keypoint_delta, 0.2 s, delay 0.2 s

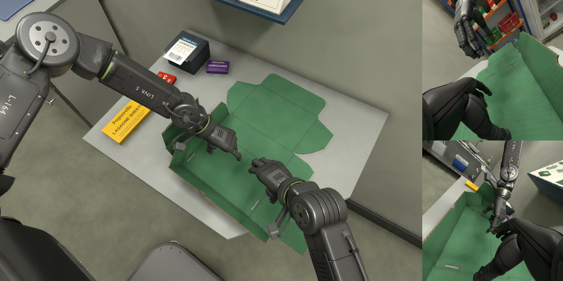R 72 634 202, -7 99 13, -50 -15 85, 75, tips 13 -4 105, 18 83 105, 4 84 105, -10 83 102, -23 83 88. L -19 699 313, 1 100 -1, -95 1 31, 48, tips 13 2 103, 13 -81 104, 5 -37 63, -8 -34 55, -18 -33 50. Base. Camera 751, -7 89 46, 100 8 0

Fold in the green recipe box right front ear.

R500500499497500504501501497t500500500i501500499m500500500r500500500l500500500 L500552498493498504502500502t500500500i500500500m500500500r500500499l500500500 B500500500
